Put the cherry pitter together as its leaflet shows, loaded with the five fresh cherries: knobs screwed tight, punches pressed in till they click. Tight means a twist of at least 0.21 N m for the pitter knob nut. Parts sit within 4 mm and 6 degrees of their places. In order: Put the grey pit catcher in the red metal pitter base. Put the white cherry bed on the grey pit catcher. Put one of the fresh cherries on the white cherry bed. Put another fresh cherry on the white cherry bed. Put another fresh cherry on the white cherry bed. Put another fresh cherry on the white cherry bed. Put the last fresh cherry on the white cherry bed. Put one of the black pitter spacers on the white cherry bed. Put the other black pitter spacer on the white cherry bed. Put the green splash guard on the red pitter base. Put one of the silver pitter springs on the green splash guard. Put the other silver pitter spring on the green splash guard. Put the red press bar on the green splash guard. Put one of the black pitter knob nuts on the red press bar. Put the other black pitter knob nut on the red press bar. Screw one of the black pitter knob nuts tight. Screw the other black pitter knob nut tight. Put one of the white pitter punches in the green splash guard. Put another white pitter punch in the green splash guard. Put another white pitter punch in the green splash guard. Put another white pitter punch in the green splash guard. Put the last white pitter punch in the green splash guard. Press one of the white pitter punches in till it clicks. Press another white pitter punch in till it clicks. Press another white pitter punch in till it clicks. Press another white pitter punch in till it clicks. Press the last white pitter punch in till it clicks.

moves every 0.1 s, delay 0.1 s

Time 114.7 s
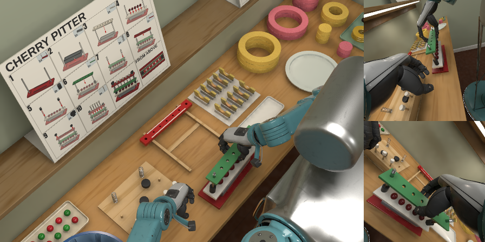C555 R543811442501600500421500561034t515521624i523570625m506570625e616783472 L508813398527596503484507402028t515475625i524431626m506432625e476744308

R500527500e510503497
R500521500
R500514500
R500507500
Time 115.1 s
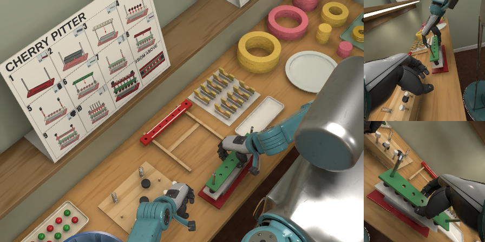C555 R543821442501600500421500561034t515521624i523570625m506570625e620784471 L508813398527596503484507402028t515475625i524431626m506432625e476744308

hold
hold
hold
Rt501514497i500493499m500493498 L494501508500500501500t500498500i500502500m500502500
R500499500t500501500i500499500m500499500 L486502516501500503500
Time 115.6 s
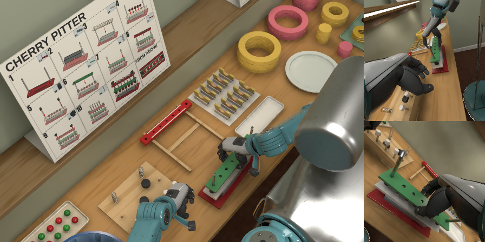C555 R543822442500600500421500561034t515521624i523570625m506570625e621784471 L508813398527596503484507402028t515475625i524431626m506432625e476744308

R500498500t500499500i500501500m500501500 L478503525501499505500
R500495500t500499500i499502500m500502500 L473504531501499506500e494503528
R500488501t500499500i500502500m500502500 L471505536501500506500e494503533
R499481505500499501500t500498500i500503500m500503500 L470507537501500506500e495503534
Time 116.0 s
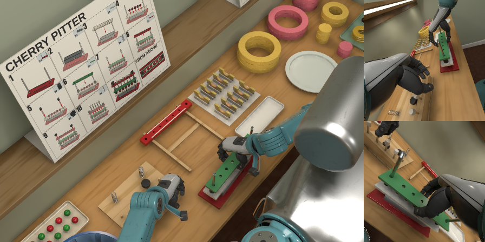C555 R543821442500600500421500561038t515519625i524572626m506572626e620784471 L500814408521598504484507402024t515473625i524433626m506434625e474745316

R498475515500498501500t500493500i500508500m500508500 L470508537501499506500
R498473527501498500500t500494500i500507500 L469509536501499507500
R499474538501497500500t500496500 L469510535501499507500
R502476543500497501500 L470513534501499507500
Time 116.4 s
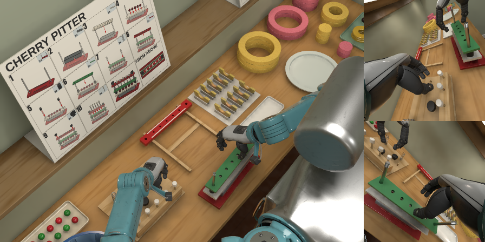C555 R543812448500600501419499559050t515514625i524579626m506579626e620780476 L486817424513599505484507402024t515473625i524433626m506434625e473747330

R507480546500497501500e529468525 L473515532502499506500
R512484547501497502500 L476516528502500506500
R518490547501497502500 L482514520501500505500
R523497545501497501500 L488510513
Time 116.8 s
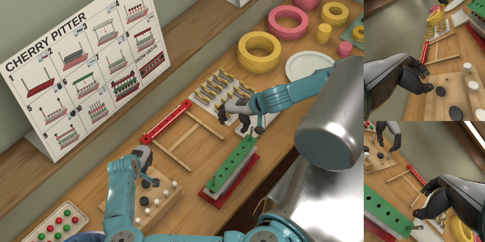C555 R545803467498600502417497555053t515513625i524580626m506581626e631768486 L475823437504600506484507402024t515473625i524433626m506434625e476752344

R528502543501497501500 L494505507
R532507540500496501500
R534511537500496501500
R535513535501497501500 L500501499500500501500
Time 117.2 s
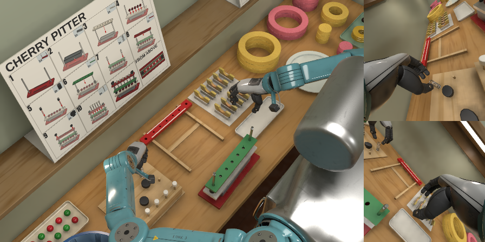C555 R556803485496600502414496551053t515513625i524580626m506581626e651754488 L471826441502600507484507402024t515473625i524433626m506434625e478755349

R534513533501497502500
R531512530
R523509523500498501500
R514506515
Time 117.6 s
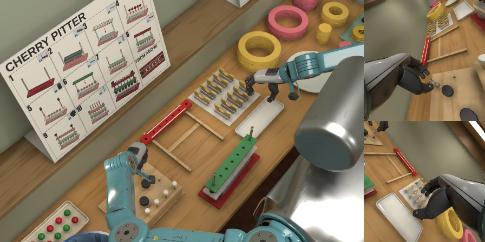C555 R571809499494600503412493547053t515513625i524580626m506581626e664739486 L471826441501600507484507402024t515473625i524433626m506434625e478755349

R507504507500499500500
hold
R500500500
hold
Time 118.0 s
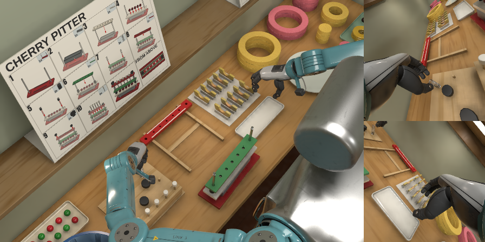C555 R575810503494600503411493546053t515513625i524580626m506581626e666736485 L471826441501600507484507402024t515473625i524433626m506434625e478755349

hold
L499508501
L499515501
L500519501
L501518501
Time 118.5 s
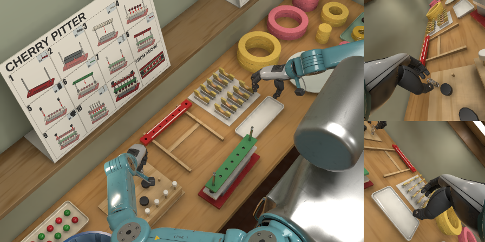C555 R574810503494600503411493546053t515513625i524580626m506581626e666736485 L471830441501600507484507402024t515473625i524433626m506434625e479756350

L500517500
L500515500
L500509500
hold
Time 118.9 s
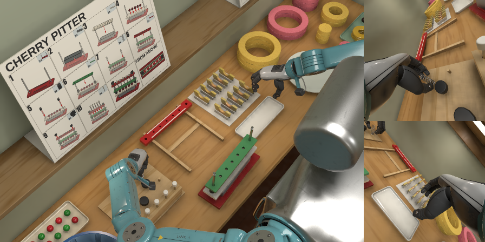C555 R574810503494600503411493546053t515513625i524580626m506581626e666736485 L471837441501600507484507402024t515473625i524433626m506434625e482761352

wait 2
Lt500494500i500507500m500505500
hold
Li500507500m500505500
Lt500495500i500507500m500505500
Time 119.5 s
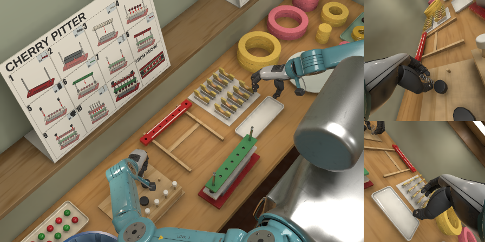C555 R574810503494600503411493546053t515513625i524580626m506581626e666736485 L471837441501600507484507402017t515469625i524438626m506437625e482761352

Lt500495500i500507500m500505500
Lt500495500i500508499m500505500
Lt500499500i499503499m500505500
Lt500496499i499504499m500501500
